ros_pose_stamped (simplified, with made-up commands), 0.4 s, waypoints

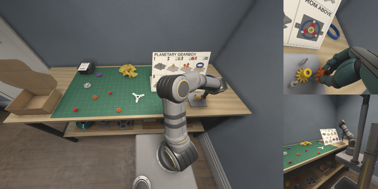R 402 -307 84, 0 0 -100, 65 -76 0, 13, tips 13 25 105, 20 50 106, 6 51 106. Base. Camera 14 156 616, 61 -2 -79, -4 -100 0
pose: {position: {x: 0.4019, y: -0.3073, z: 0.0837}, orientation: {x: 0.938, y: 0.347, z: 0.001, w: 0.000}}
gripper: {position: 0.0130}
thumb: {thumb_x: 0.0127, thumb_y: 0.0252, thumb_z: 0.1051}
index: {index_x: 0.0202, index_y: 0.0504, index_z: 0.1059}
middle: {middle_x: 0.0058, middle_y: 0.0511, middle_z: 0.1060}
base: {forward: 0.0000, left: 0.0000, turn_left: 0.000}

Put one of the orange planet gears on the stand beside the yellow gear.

pose: {position: {x: 0.4023, y: -0.3096, z: 0.0795}, orientation: {x: 0.935, y: 0.356, z: -0.003, w: -0.016}}
gripper: {position: 0.0000}
thumb: {thumb_x: 0.0137, thumb_y: 0.0325, thumb_z: 0.1036}
index: {index_x: 0.0201, index_y: 0.0469, index_z: 0.1049}
middle: {middle_x: 0.0056, middle_y: 0.0477, middle_z: 0.1048}
base: {forward: 0.0000, left: -0.0001, turn_left: 0.000}
